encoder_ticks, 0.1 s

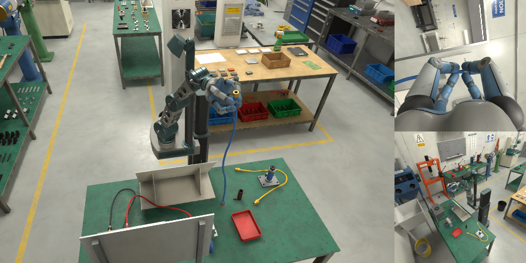R joints -83 -40 16 30 22 35 39, -114 667 755, -25 96 12, 81 14 57, 13, tips 0 -15 154, 17 0 156, 0 18 156, -17 0 156. Torso joints 567. Base. Camera 194 1364 1271, -19 -73 -66, -98 22 4
1102,1596,2226,2389,2301,2446,2495,13,0,-15,154,17,0,156,0,18,156,-17,0,156,567,0,0,2048

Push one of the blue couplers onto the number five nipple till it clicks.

1102,1596,2226,2389,2301,2446,2495,0,0,-7,150,-1,0,146,0,-1,146,0,0,146,567,0,0,2048
